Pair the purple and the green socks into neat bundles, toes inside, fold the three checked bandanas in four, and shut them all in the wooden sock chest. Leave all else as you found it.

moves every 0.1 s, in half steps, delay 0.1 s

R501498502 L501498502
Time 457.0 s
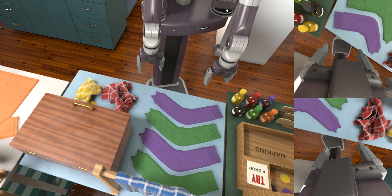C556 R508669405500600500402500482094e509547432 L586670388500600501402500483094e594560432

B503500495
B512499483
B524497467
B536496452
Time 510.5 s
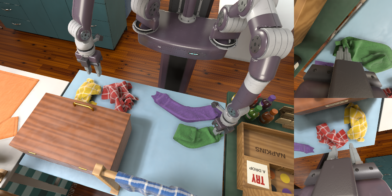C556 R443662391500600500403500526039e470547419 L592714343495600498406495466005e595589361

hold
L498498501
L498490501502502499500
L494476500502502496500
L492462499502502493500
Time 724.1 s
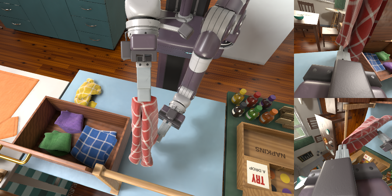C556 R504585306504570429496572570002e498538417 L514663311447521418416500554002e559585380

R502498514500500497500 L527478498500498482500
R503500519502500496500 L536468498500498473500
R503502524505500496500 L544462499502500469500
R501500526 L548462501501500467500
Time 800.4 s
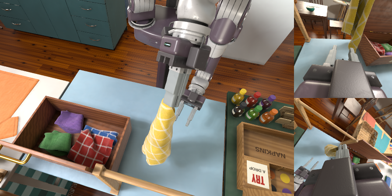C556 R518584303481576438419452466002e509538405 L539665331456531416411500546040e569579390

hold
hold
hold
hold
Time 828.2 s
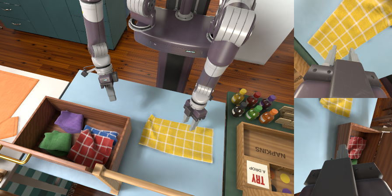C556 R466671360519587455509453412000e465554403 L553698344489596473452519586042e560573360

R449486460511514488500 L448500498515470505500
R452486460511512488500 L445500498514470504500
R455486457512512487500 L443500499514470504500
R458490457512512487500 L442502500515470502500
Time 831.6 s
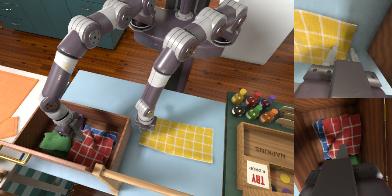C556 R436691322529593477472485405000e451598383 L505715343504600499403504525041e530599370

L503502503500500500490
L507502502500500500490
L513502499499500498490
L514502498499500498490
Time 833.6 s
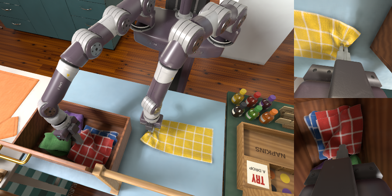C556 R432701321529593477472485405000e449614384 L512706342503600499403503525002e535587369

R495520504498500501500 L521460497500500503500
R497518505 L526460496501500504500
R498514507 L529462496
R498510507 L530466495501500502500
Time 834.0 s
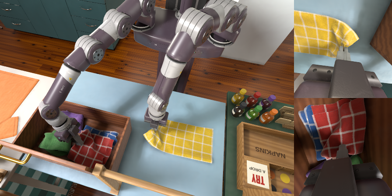C556 R430705321529593477472485405000e449620386 L516697341500600500403500525002e539579368

R498506507500500500500 L532470494501500504500
R498502510502500499500 L532470494502500506500
R498502513503500500500 L536472493502500506500
R499500514503500500500 L539474493502500506500
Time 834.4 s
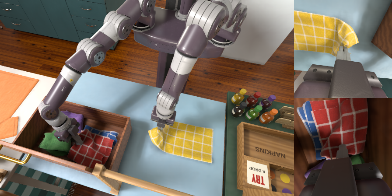C556 R429706322530593478473486405000e449624387 L523691339496600501403496525002e545573367

R502500517 L539478493504500507500
R503500519503498500500 L540484491502500509500
R501498520504498499500 L542490493502500509500
R503498521506500498500 L540492491502500509500
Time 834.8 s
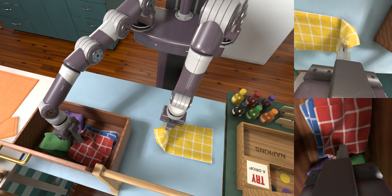C556 R429707326530593480473488404000e448622387 L531688337490599502404490525002e553568365

R505498524504500499500 L542496493504500507500
R507498526504498499500 L543496492502500509500
R508498527507498499500 L543496492502500509500
R509498529 L543496492502500509500
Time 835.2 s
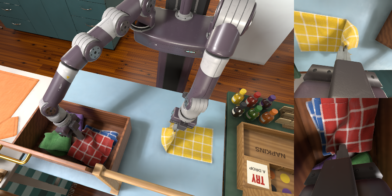C556 R429707330531593483474492404000e447617387 L538687336484599504405484525002e559568362

R508496527504500499500 L543498492502500509500
R508496527506500498500 L542502493502500509500
R509498529 L540506491502500509500
R511498528504498499500 L540510491504500510500
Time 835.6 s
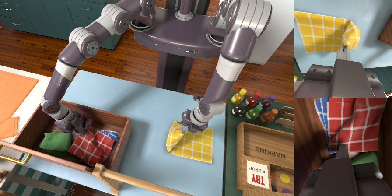C556 R430707335532594487474496404000e446612387 L547687334478597506406477525002e567568360

R510496526506498500500 L542514493504500510500
R508498525 L540516494502500509500
R507498518504500499500 L539518493502500509500
R505496512 L536518493502500509500
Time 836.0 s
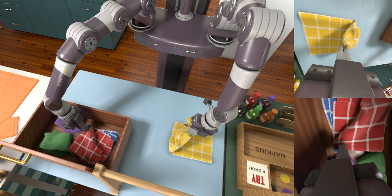C556 R432707341533594490474499403000e445607388 L556691332470595508408469524002e578572355

R504492505 L534520494502500509500
R503486500 L534524494502500511500
R506480500 L534526494502500511500
R507476502 L532526494502500511500
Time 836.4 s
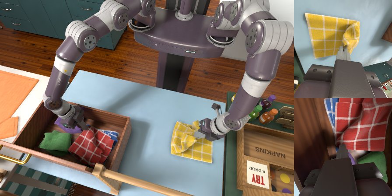C556 R432705341533594491474500403000e445605387 L563696330462592510411461523002e586579352

R504474502 L530526495504500510500
R506474500 L529526496504500510500
R505472496497500500500 L526522496504498510500
R505470490493500501500 L523520496502498511500
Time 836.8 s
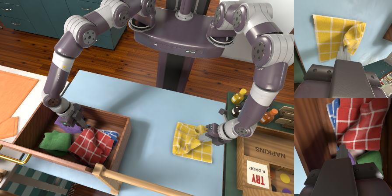C556 R433700340533594490474499403000e446599387 L569702328455588512414453522002e593587350

R503466482491502502500 L520518496501500510500
R503462476491502502500 L520518496502500509500
R503460470493500501500 L519516497502500509500
R503462470494500502500 L516514500502500509500
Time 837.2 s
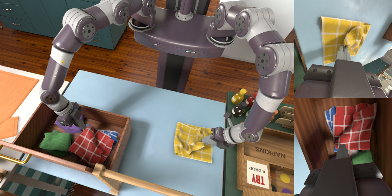C556 R433693336531594485474493404000e447595387 L572706327449585513417448521002e597592349

R502472477494502502500 L511510501
R501480486 L507506499500500503500
hold
R500496500
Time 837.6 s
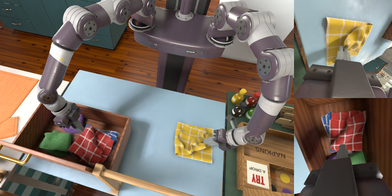C556 R434688331530594482473490404000e448592387 L574708327446583514420444521002e601597348

L500498503500500500500
hold
L501498502
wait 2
R500498503
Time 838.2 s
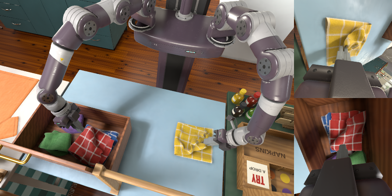C556 R434688331530593482473490404000e448592387 L574708327446583514420444521002e601597348

hold
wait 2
L504500502
L510502502500500503500
L518504503501500504500
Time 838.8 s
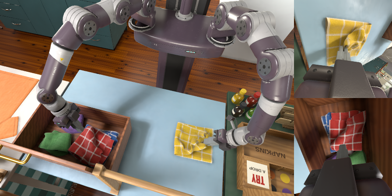C556 R434688331530593482473490404000e448592387 L575708327446583514420444521002e602597349

L521506503501500504500
L518506503
L514502504500500503500
L508500503
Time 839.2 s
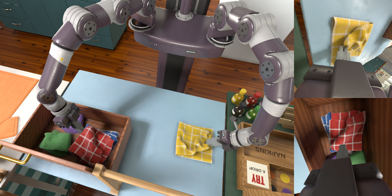C556 R434688331530593482473490404000e448592387 L579709327444581514421442520002e605600349

hold
hold
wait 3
L497498503
hold
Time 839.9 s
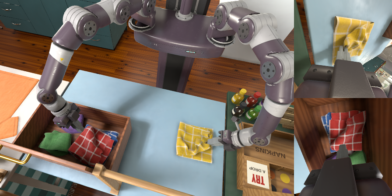C556 R434688331530593482473490404000e448592387 L579710327443581515422441520002e606600349

L500498503
hold
hold
L504500502499500493534
L507500499495500485500
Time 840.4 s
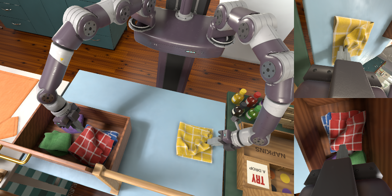C556 R434688331530593482473490404000e448592387 L579710327443581515422441520002e605600349

L509502498492500475500
L510504496490500467497
L510504499491500463490
L506506500491500463500
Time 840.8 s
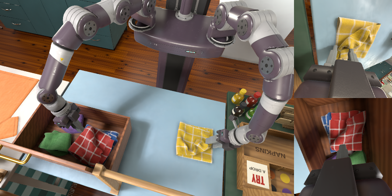C556 R434688331530593482473490404000e448592387 L581711327458590511413456523034e601595349

L503506500491500471509
L500504500493500480500
L501500502496500490500
L501500502499500496500
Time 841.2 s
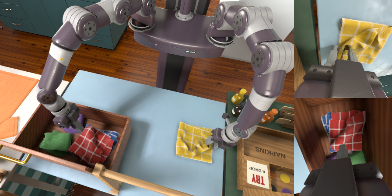C556 R434688331530593482473490404000e448592387 L582712327479598505405478525035e592590349

hold
hold
hold
hold
L506498500499500498500
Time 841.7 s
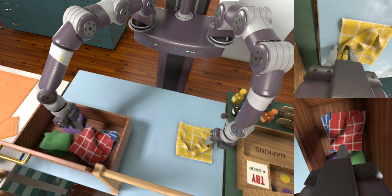C556 R434688331530593482473490404000e448592387 L582712327480598505405479525035e592590349

L511500498498500494500
L523502493496500490500
L532502491498500489500
L539502490496500490500
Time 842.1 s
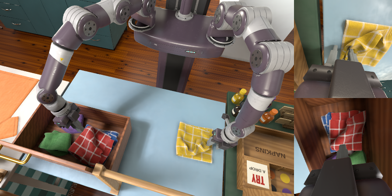C556 R434688331530593482473490404000e448592387 L585713325485599504404485525035e592590349

L540498491498500491500
L533490492
L523480493
L512470495
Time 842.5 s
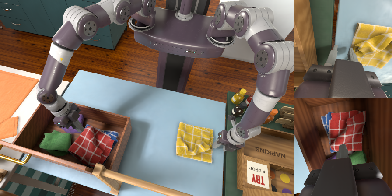C556 R434688331530593482473490404000e448592387 L593711323490599503404489525035e596589349

L506462498
L500460500
L497464503
L494474502
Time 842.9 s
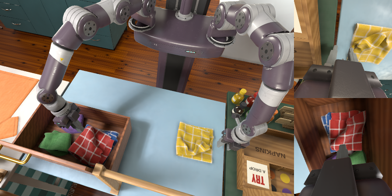C556 R434688331530593482473490404000e448592387 L593704323490599503404489525035e596583351

L494482502
L497492503500500500500
L500496503
hold
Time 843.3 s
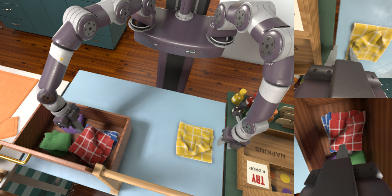C556 R434688331530593482473490404000e448592387 L592701323490599503404490525035e595581351

hold
R500498503497496500536 L497498505502498499477
R498498501496492501500 L491498508502494496500
R497498503494488502500 L481498514505490493500
R494498502493482504500 L473500521505486490500
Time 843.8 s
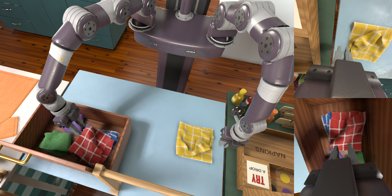C556 R433688331531593481478487403036e448592387 L590701324493600504403492521012e593580351

R494500502491478505500 L469500525506480489500
R494500502490476504500 L467500526506478489500
R494500502490478504500 L467500526505478490500
R494502502490478504500 L465502527502476493500
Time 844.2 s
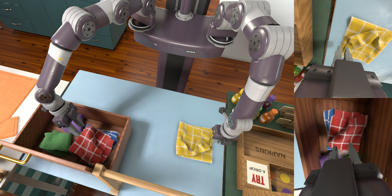C556 R432689331532593479493481402036e447593387 L584702328499600508400498508012e587580351

R497502503491476505500 L464504526502474496500
R497502503491476505500 L464504526500474497500
R496502501490478504500 L466508525500474497500
R494504502490478504500 L467512523499472498500
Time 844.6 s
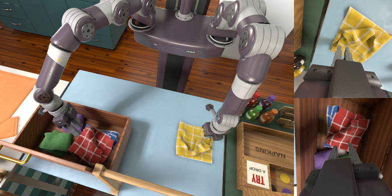C556 R431690331533592478510474404036e446594388 L576703333502600509401503489012e579579352

R494502502490476504500 L472520522499472498500
R497502503491476505500 L476526518499472498500
R497504503490478506500 L485532510500480500500
R496504501488478505500 L494536502500488500500
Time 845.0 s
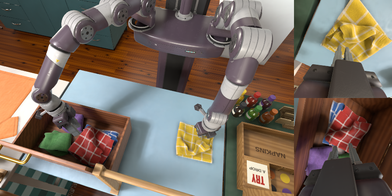C556 R429691331534591477529467410036e445597389 L570709337502600509405505468012e573584352

R496506501490478504500 L504526486500494500500
R496506501488478505500 L509514474
R494508502488478505500 L512504465
R494508502488478505500 L514500461
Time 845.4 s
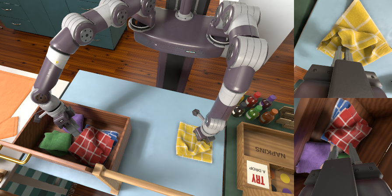C556 R428692331535590475542461418036e444600389 L571713333502600509406505466012e574588350

R496510501490478506500 L516498460
R496512501490478506500 L514496458
R496512501488478505500 L516496460
R498510501488478505500 L516494460498498501500
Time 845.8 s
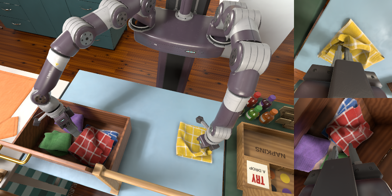C556 R426696331537589474558456432036e442605390 L574713323501600509406504466012e577592348

R498512501488478505500 L515494463
R500512503488478505500 L516494460
R501514502490478506500 L516494460
R501516502489478509500 L514492461
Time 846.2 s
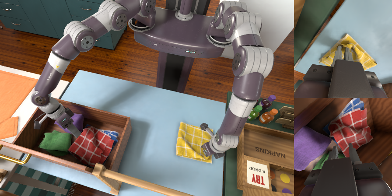C556 R426699331538588472570453446036e442609390 L577712315501600509406504465012e580595347

R501518502488480508500 L514494461
R501516502490482506500 L513496460
R501510502492486507500 L513494460
R503506503495492504500 L513492463
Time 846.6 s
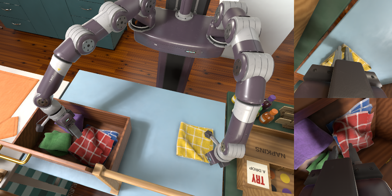C556 R426703331538588471579453460036e442612391 L580711306501600509406504465012e583600346

L513482473
R503500503 L514470483
L511462491
L507462496
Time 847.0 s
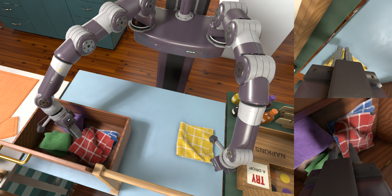C556 R426703331537588471579453461036e442613391 L582706301500600509406503465012e584599346

L504470502
L501480502
L501490502
hold
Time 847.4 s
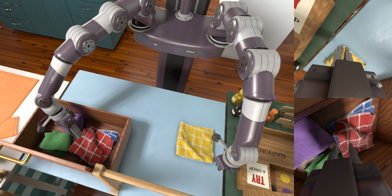C556 R426703331537588471579453461036e442613391 L583701301501600509406504465012e584595346

hold
hold
R506502500
R510506499
R513510499
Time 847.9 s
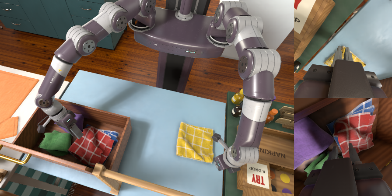C556 R426704330537588471579453461036e442613390 L583701301501600509406504465012e584595346

R514512498
R513510499
R510506499
hold
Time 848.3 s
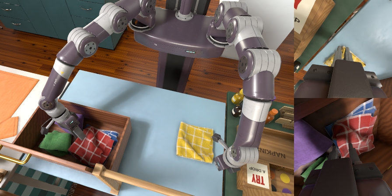C556 R429707330537588471579453461036e443615390 L583701301501600509406504465012e584595346

R503498500
hold
hold
R504500502500498500493
R506502500
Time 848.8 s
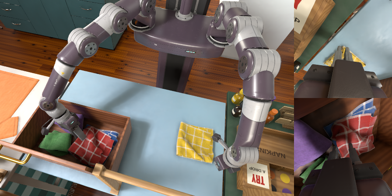C556 R429707330537588471579453461036e443615390 L583701301501600509406504465012e584595346

R507502499500500500493
R507502499
R508502501498500501493
R507502499
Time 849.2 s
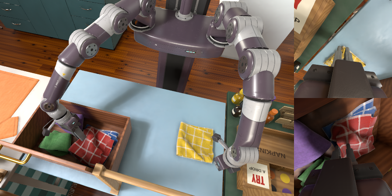C556 R430708329538588471579453461015e444616389 L583701301501600509406504465012e584595346

R506500500500500500494
hold
R501496502500500500497
R501496502
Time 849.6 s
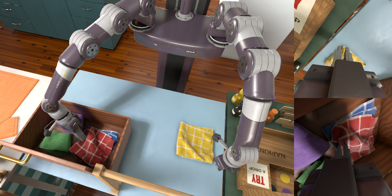C556 R431708329538588471580453461002e444616389 L583701301501600509406504465012e584595346

R501498502500500500497
hold
hold
R503486503498500501504
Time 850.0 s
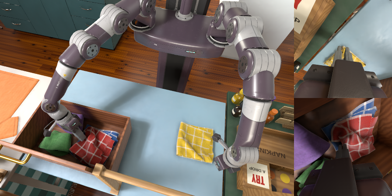C556 R431708329538588471580453461002e444617389 L583701301501600509406504465012e584595346

R501474502
R502458499
R503446500504498502500
R503438497507496505500
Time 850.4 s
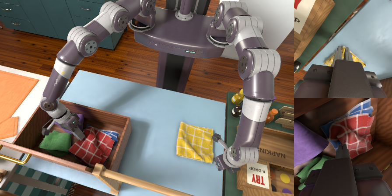C556 R430704328537588470580454462002e444611389 L583701301501600509406504465012e584595346

R503440497505496506500
R504454499505498506500
R504468502505498503500
R504482502
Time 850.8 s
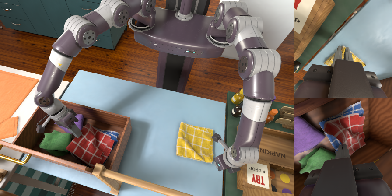C556 R431692327534591475583459461002e446599387 L583701301501600509406504465012e584595346

hold
hold
hold
hold
R504492502498498501500
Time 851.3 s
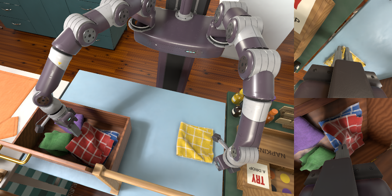C556 R431691327534591476583459461002e446599387 L583701301501600509406504465012e584595346

R507482499500496500500
R511468498501494502500
R515456495501492502500
R513448497503488500500
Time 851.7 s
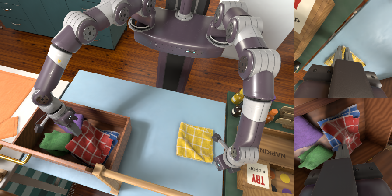C556 R432686327534591477584460464002e447596387 L583701301501600509406504465012e584595346

R511446498503488500500
R504446499503490500500
R500444500502490499500
R497444503502490499500
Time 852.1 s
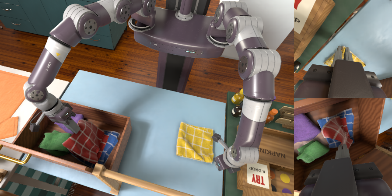C556 R434674326535592482587461471002e449589387 L583701301501600509406504465012e584595346

R491446505502492499500
R487448506502494496500
R487452506500494497500
R490464506502494499500
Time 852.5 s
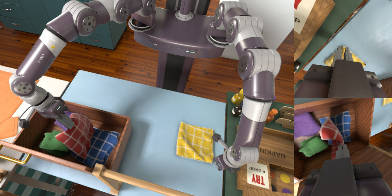C556 R431664326538591485588460475002e448588387 L583701301501600509406504465012e584595346

R491474505
R498488504500498500500
hold
hold
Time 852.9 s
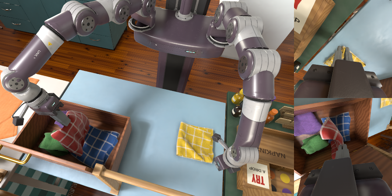C556 R430660326538591486588460477002e448588388 L583701301501600509406504465012e584595346

hold
hold
hold
hold
